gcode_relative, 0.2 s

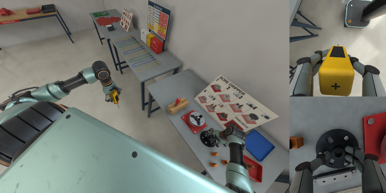R 465 -363 25, 6 5 -100, 71 70 8, 37, tips 0 -27 145, 12 27 147, -12 26 147. L 353 373 280, 0 -1 -100, -100 0 0, 36, tips 0 26 145, 12 -27 147, -12 -27 146. Base. Camera 117 32 830, 50 24 -83, 43 -90 0

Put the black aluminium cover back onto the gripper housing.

T1 G91 G1 X0.0 Y0.0 Z0.0 A0.0 B0.0 C0.0 S28.4
T1 M100 (thumb) 0.0 4.3 0.9
T1 M100 (index) 0.0 -5.2 0.0
T1 M100 (middle) 0.0 -5.3 -0.1
T2 G91 G1 X0.0 Y0.0 Z0.0 A0.0 B0.0 C0.0 S20.6
